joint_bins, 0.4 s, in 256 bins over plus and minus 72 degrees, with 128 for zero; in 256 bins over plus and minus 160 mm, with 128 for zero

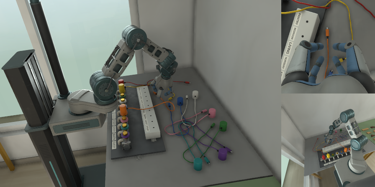R joints 33 -47 35 107 -32 34 64, 521 150 47, -13 43 -90, 84 -43 -33, 47, tips 0 -32 158, 32 0 157, 0 33 158, -33 0 158. Torso joints 584. Base. Camera 291 -1046 782, 7 85 -52, 98 -14 -10

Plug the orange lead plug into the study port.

126 126 128 131 121 119 135 73 128 128 128 128 128 128 128 128 128 128 128 128 128 128 128 128
